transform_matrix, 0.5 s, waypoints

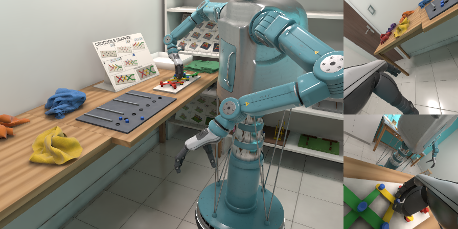R 252 -526 46, 0 1 -100, -19 98 1, 14, tips 15 32 124, 24 61 126, 6 61 126. L 348 400 27, 0 0 -100, -100 0 0, 96, tips 15 12 123, 21 -106 124, 4 -106 125. Base. Camera 540 1181 569, -13 -90 -41, -99 14 0
right matrix: -0.982 -0.187 0.002 0.252 -0.187 0.982 0.008 -0.526 -0.003 0.008 -1.000 0.046; gripper: 0.014; thumb: 0.015 0.032 0.124; index: 0.024 0.061 0.126; middle: 0.006 0.061 0.126
left matrix: 0.000 -1.000 0.000 0.348 -1.000 0.000 0.000 0.400 0.000 0.000 -1.000 0.027; gripper: 0.096; thumb: 0.015 0.012 0.123; index: 0.021 -0.106 0.124; middle: 0.004 -0.106 0.125
base: 0.000 0.000 0.000

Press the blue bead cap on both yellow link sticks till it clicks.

right matrix: -0.982 -0.187 -0.001 0.252 -0.187 0.982 -0.004 -0.527 0.002 -0.004 -1.000 0.053; gripper: 0.012; thumb: 0.015 0.034 0.124; index: 0.024 0.059 0.126; middle: 0.006 0.059 0.126
left matrix: -0.001 -1.000 0.000 0.348 -1.000 0.001 0.000 0.400 0.000 0.000 -1.000 0.027
